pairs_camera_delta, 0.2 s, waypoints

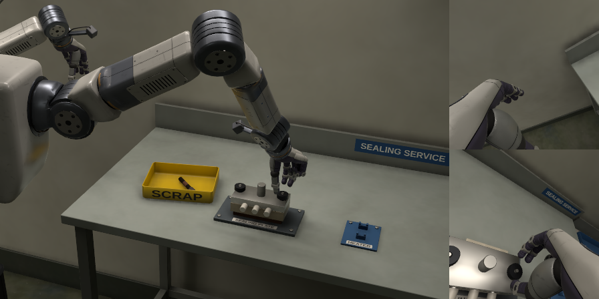R 148 91 1568, -3 90 44, 58 -34 74, 37, tips 15 21 125, 24 73 126, 6 73 126, -10 40 66, -21 39 59. L -444 -220 1848, -3 90 45, -14 44 -89, 96, tips 15 12 123, 21 -106 124, 4 -106 125, -13 -107 122, -28 -104 102. Base. Camera 888, 3 -90 -45

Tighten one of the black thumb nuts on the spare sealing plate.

R: position x=+2 y=+20 z=+12 rotation rx=+0.2 ry=-1.5 rz=-0.9 grip=-1 thumb thumb_x=+0 thumb_y=+3 thumb_z=+0 index index_x=+0 index_y=-2 index_z=+0 middle middle_x=+0 middle_y=-2 middle_z=+0 ring ring_x=+0 ring_y=+0 ring_z=+0 little little_x=+0 little_y=+0 little_z=-1 | L: position x=+0 y=+0 z=+0 | base forward=+0 left=+0 turn_left=+0.0
